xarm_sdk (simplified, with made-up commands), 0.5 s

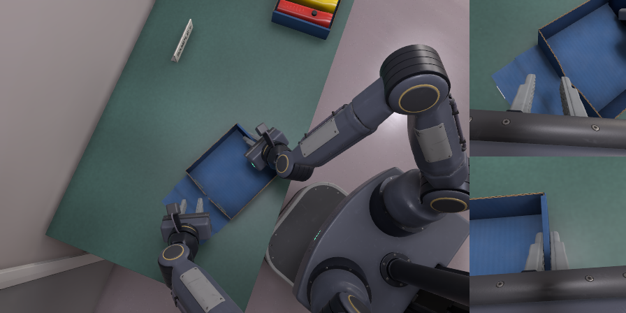R 501 -28 24, 65 -8 -75, -11 -99 1, 6. L 495 218 85, 38 -46 -80, -71 -70 7, 32. Base. Camera 375 175 972, 13 -14 -98, -77 -64 -1
right.set_servo_cartesian([500.9, -27.7, 23.9, 179.0, -41.3, -5.8])
right.set_gripper_position(50)
left.set_servo_cartesian([495.5, 217.8, 84.6, 175.3, -36.4, -42.9])
left.set_gripper_position(251)
base.move(0.0, 0.0, 0.0)

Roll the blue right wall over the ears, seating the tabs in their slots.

right.set_servo_cartesian([503.4, -29.1, 18.1, 178.4, -44.0, -5.7])
right.set_gripper_position(45)
left.set_servo_cartesian([505.9, 270.3, 73.9, 179.9, -30.6, -25.2])
